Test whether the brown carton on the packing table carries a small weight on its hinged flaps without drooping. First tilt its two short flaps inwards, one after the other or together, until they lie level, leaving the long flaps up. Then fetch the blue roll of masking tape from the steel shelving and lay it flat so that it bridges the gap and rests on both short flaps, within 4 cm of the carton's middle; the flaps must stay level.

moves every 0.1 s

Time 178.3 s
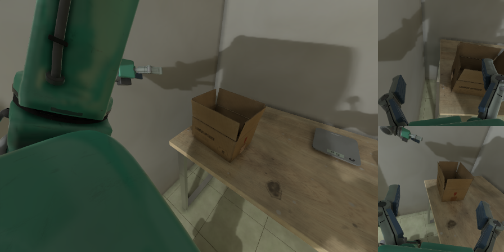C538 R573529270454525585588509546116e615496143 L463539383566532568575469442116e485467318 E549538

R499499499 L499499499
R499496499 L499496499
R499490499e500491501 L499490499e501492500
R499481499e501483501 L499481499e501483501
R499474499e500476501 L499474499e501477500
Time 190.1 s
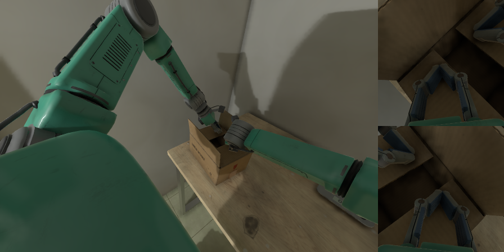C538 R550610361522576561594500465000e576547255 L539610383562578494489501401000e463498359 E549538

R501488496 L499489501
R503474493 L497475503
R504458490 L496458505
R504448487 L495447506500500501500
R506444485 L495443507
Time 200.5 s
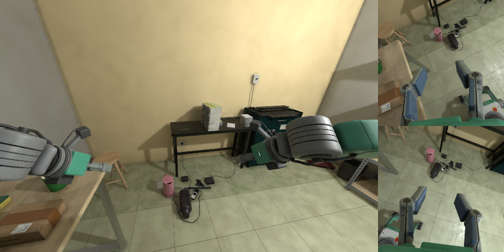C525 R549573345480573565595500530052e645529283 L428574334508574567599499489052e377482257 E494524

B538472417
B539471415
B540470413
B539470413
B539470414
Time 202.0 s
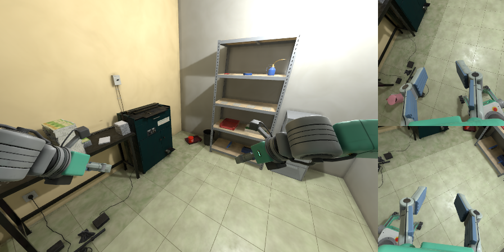C525 R549574345479573565595500530052e642528284 L427574334508574567599500489052e374482254 E494524

B512491473
B509494482
B505497490
hold
hold
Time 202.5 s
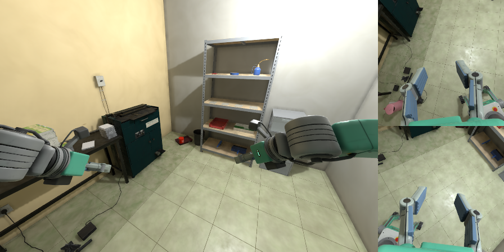C525 R548574345479573565595500530052e640528285 L426574334508574567599500489052e372482251 E494524

hold
hold
hold
R501497499
R507488499500501500500
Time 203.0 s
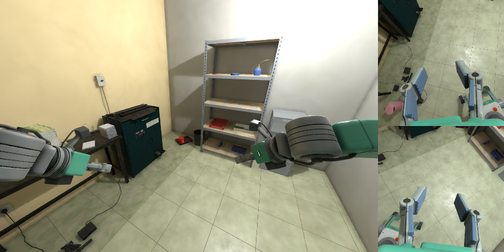C525 R549573345479573565595500530052e641528285 L427574334508573567599500489052e373482251 E494524

R514477500500502500500
R521466501499504500500
R525459502499505500500
R528455502499505500500
R528455502499505499500
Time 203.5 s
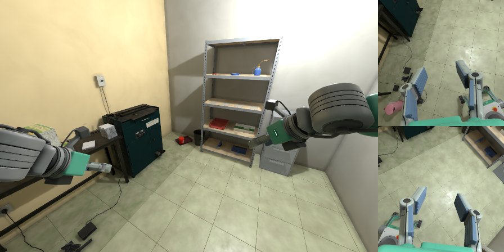C525 R560557346484574565597501524052e646525277 L427574334508573567599500489052e373482251 E494524

R528454502499505499500
R528454503499505499500
R528454503499505500500
R528454502499505500500e501494494
R528454502499505499500
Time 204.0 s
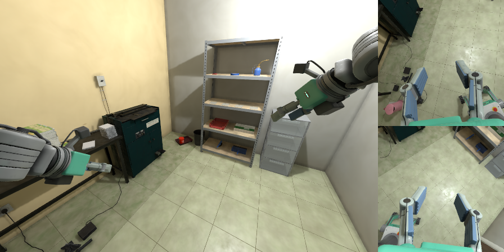C525 R575533348489575565599501515052e648520270 L427574334508573567599500489052e373482251 E494524

R528455502499505499500
R527455502500506499500
R526457502500505499500
R521464501500504499500
R516473500499503500500
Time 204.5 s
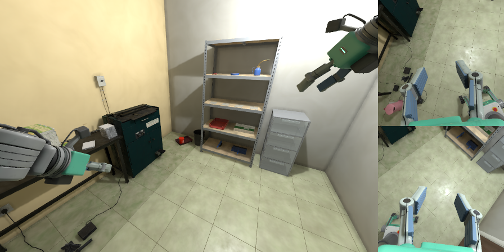C525 R589512349495576564600500507052e647515268 L427573334508573567599500489052e373482251 E494524

R508484500
hold
hold
hold
R499498498
R499498498
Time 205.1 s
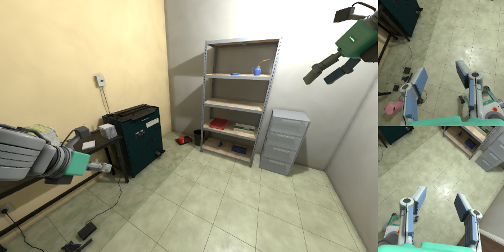C525 R591509350496577564600500506052e646513268 L427574334508573567599500489052e373482251 E494524

R498498498
hold
hold
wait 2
B503500500
B507500500
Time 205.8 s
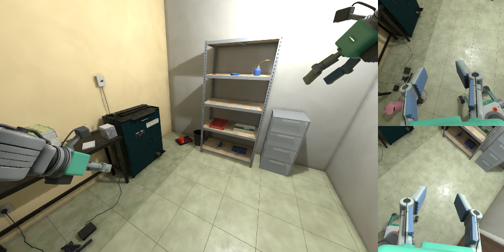C525 R591508350496577564600500506052e646513268 L427573334508573568599500489052e373482251 E494524

B511500499
B514499499
B517499499
B521499500
B525499499
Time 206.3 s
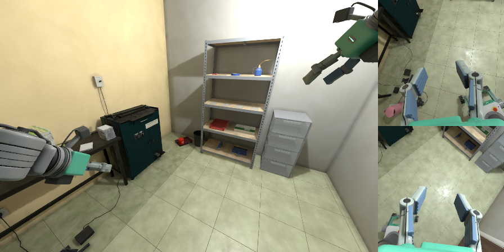C525 R591509350496577564600500506052e646513269 L427573334508573567599500489052e373482252 E494524

B528498499
B531498499
B535498499
B538498499
B541498499
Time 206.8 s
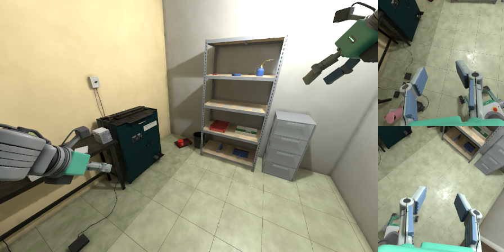C525 R591509350496577564600500506052e646513269 L427573334508573567599500489052e373482252 E494524

B544498498
B548498498
B550498498
B553497499
B556497498
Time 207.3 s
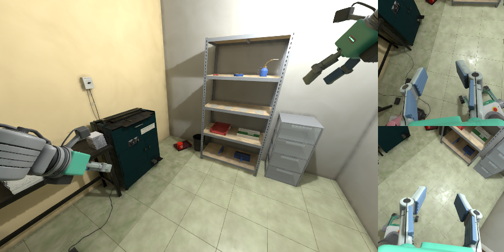C525 R591509350496577564600500506052e646513266 L427573334508573567599500489052e373482249 E494524

B559497498
B560497498
B563497498
B565497498
B567496498
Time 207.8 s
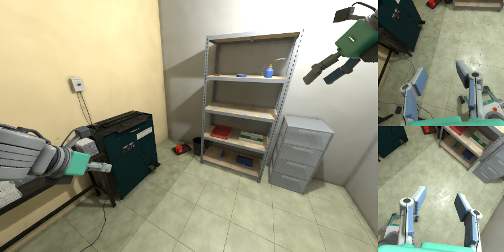C525 R591509350496577564600500506052e646513265 L427573334508573567599500489052e373482248 E494524

B569496498
B571496497
B573496497
B574496497
B575496498
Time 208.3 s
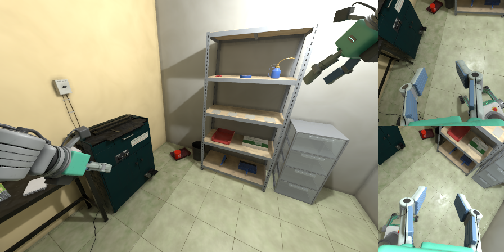C525 R591509350496577564600500506052e646513265 L427574334508573567599500489052e373482247 E494524

B576496498
B578496497
B579496497
B579496497
B580496498
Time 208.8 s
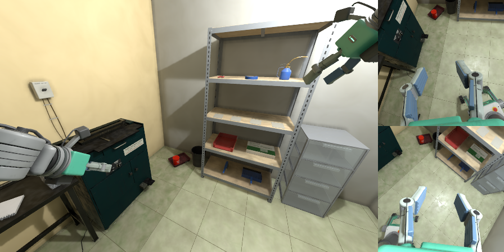C525 R591509350496577564600500506052e646513268 L427574334508573567599500489052e373482251 E494524

B580496497
B580496497
B580496497
B581496498
B580496498
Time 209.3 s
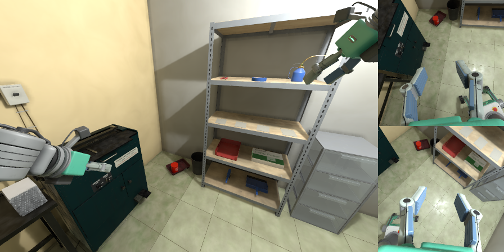C525 R591509350496577564600500506052e646513268 L427573334508573567599500489052e373482251 E494524

B580496497
B579496497
B578496497
B577496498
B576496498
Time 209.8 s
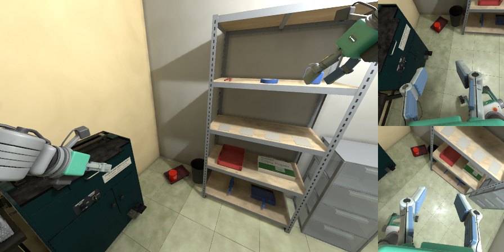C525 R591509349496577564600500506052e646513264 L427573334508573567599500489052e373482247 E494524

B575496497
B574496497
B573496498
B570496498
B568496497
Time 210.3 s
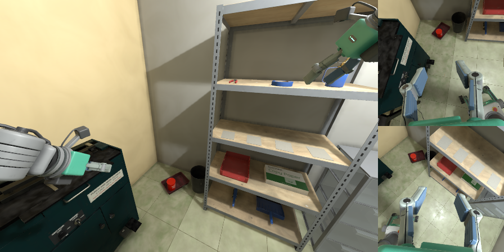C525 R591509349496577564600500506052e646513265 L427574334508574567599500489052e373482247 E494524

B566497497
B565497498
B562497498
B560497498
B557497498
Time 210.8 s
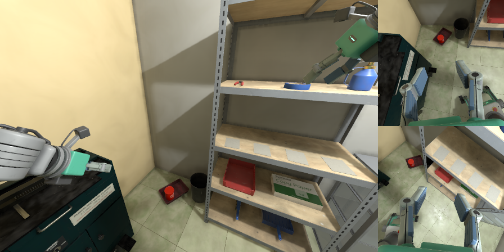C525 R591509349496577564600500506052e646513265 L427574334508574567599500489052e373482248 E494524

B555497498
B552497499
B550498499
B546498498
B543498498
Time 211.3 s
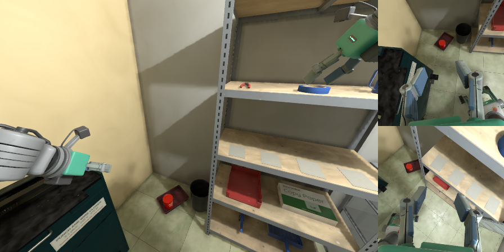C525 R591509349496577564600500506052e646513266 L427574334508574567599500489052e373482248 E494524

B540498499
B537498499
B534498499
B530498499
B527498499
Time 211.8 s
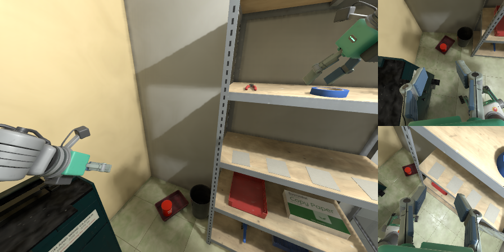C525 R591509349496577564600500506052e646513267 L427574334508574567599500489052e373482249 E494524

B523499499
B520499499
B517499499
B513499500
B509500500
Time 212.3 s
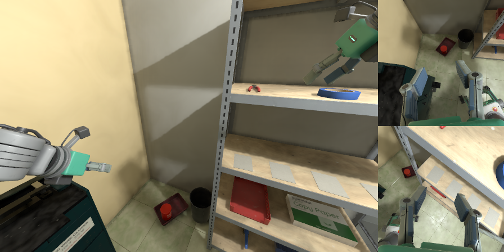C525 R591509349496577564600500506052e646513267 L427574334508574567599500489052e373482250 E494524

B505500500
B503500499
B508502491
B518505478
B531509463
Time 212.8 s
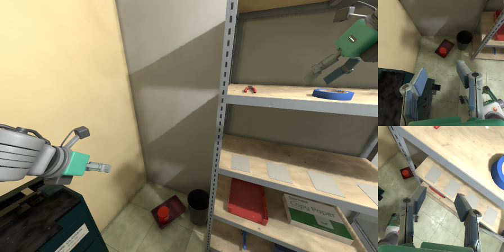C524 R591508350496576564600500506052e645513271 L427573334508573568599500489052e372482250 E494524

B542511450
B552513439
B559514431
B563515425
B565515423
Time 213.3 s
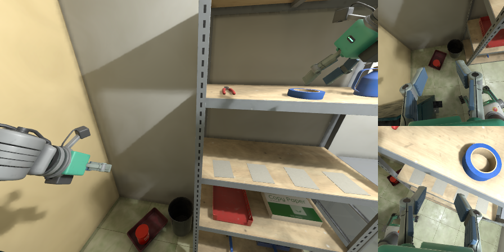C525 R591508350496577564600500506052e647513270 L427574334508573567599499489052e374482245 E494524

B564514425
B559514430
B552512437
B544511447
B533508460
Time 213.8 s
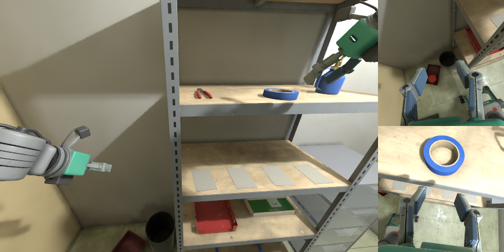C525 R591508349496577564600500506052e648513267 L427574334508574567599499489052e374482251 E494524

B520506475
hold
hold
hold
hold
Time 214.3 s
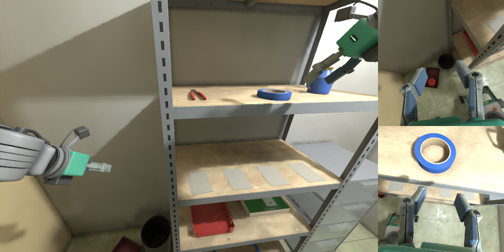C525 R591508349496577564600500506052e646513269 L427573334508573568599500489052e373482252 E494524

hold
hold
hold
hold
hold
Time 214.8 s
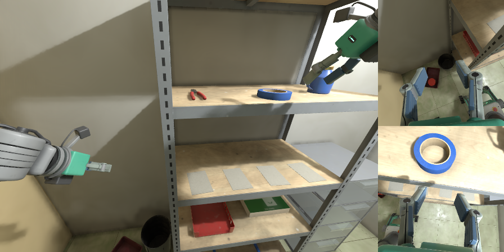C525 R591509350496577564600500506052e646513268 L427573334508573567599500489052e373482251 E494524

hold
R499498501
R499498510
R499498522
R498499535500501500500
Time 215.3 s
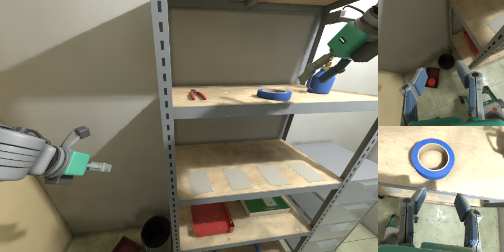C525 R591508356496577564600500506052e645512271 L427573334508573567599500489052e373482252 E494524

R498499545
R498498548501501500500
R499498546501501499500
R500497537
R499498527501501500500
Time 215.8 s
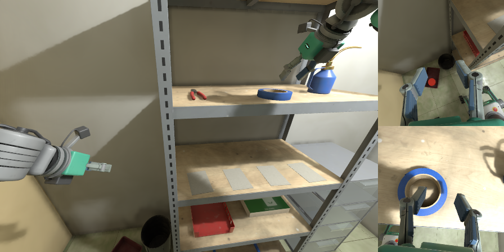C525 R591509379498577563600500504052e635508281 L427574334508574567599500489052e373482251 E494524

R499498513
hold
hold
hold
R502508495
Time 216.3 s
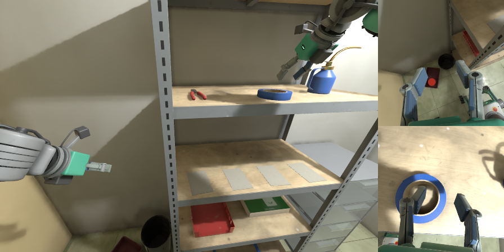C525 R591509381498577564600500503052e633507283 L427573334508573567599500489052e373482251 E494524

R506518492501501500500
R507524492
R506523496
R502521501
R500518504
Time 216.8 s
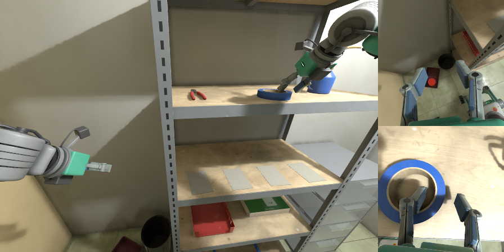C525 R594521380498576565600500502052e639513280 L427573334508573567599500489052e373482251 E494524

R498509503
R498502500
hold
R499498497500500499460
R499498498500500499460
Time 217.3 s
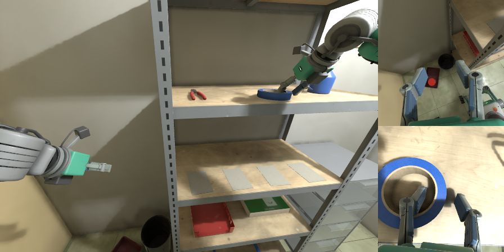C525 R594523380499576565600500502052e639514281 L427573334508573567599500489052e373482251 E494524

R498498499500500500460
hold
R499498498500500500460
R499498498501500500478e499504504
hold
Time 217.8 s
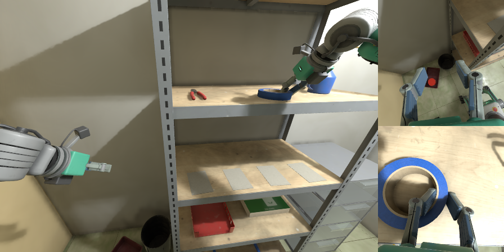C525 R594523380499576565600500502019e639515281 L427573334508573567599500489052e373482251 E494524

R499498499500500500500
hold
hold
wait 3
R498486498
R498474496
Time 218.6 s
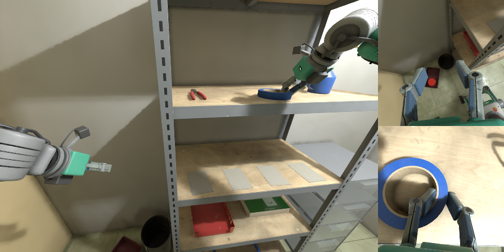C525 R594522381499576565600500502019e639514281 L427573334508573567599500489052e373482251 E494524

R498465490500499500500
R499466481
R500476465
R501489450
R502496444
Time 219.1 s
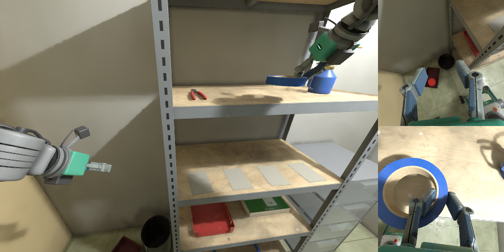C525 R594509368498576565600500503019e641511275 L427574334508573567599500489052e373482251 E494524

R502498445
R501499455
R500499467
R498499482
R498499493
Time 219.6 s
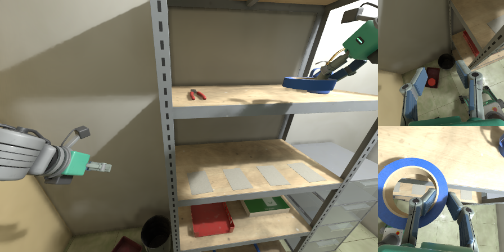C525 R595509348498576565600500503019e648515266 L427573334508573567599500489052e373482251 E494524

hold
hold
hold
B497497497
B491492491
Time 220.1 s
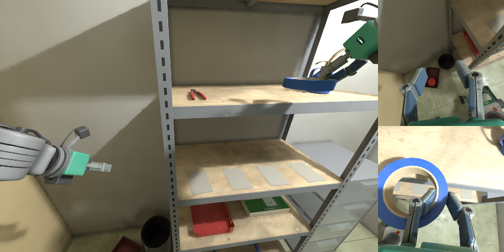C525 R595509348498576564600500503019e648515266 L427574334508574567599500489052e373482251 E494524

R500498497 B483485485
B476479479
B470474473
B464470467
B459465462
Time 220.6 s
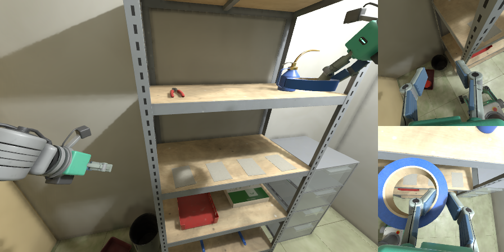C525 R596509348498576565600499503019e650515265 L428574334508573567599499489052e375482251 E494524

B454462458
B450459455
B446458452
B444455450
B443454448
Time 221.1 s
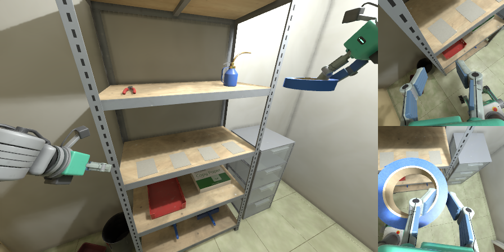C525 R595509348498576564600500503019e648515265 L427574334508574567599500489052e373482251 E494524

B443454448
B443455448
B444455450
B447457452
B451460455
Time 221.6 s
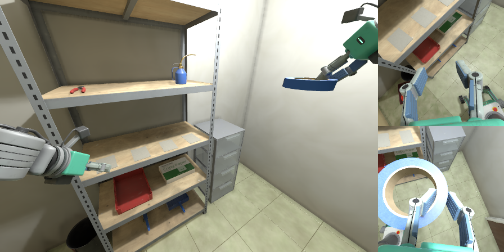C525 R594510348498576565600500503019e647515266 L426573334508574567599500489052e372482251 E494524

B456463459
B460467464
B466471469
B472476474
B479481480
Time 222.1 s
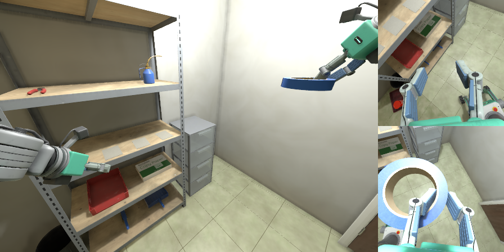C525 R593509348498576565600500503019e646514267 L426573334508573567599500489052e370483251 E494524

B485488486
B492494492
B498497496
B502494494
B503487488
